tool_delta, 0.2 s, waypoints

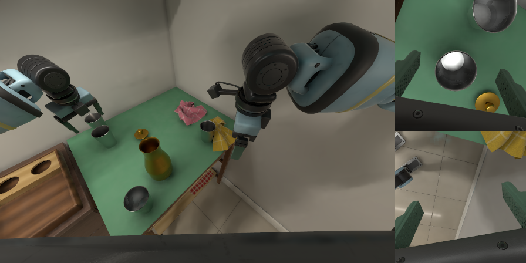R 116 296 231, 3 100 6, 29 -6 95, 101. L -425 357 368, -19 97 18, 49 -7 87, 97. Base. Camera 506, 0 75 66, 100 0 0

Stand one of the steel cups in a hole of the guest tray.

R532542525499502488500 L539525522499501500500 B500500500
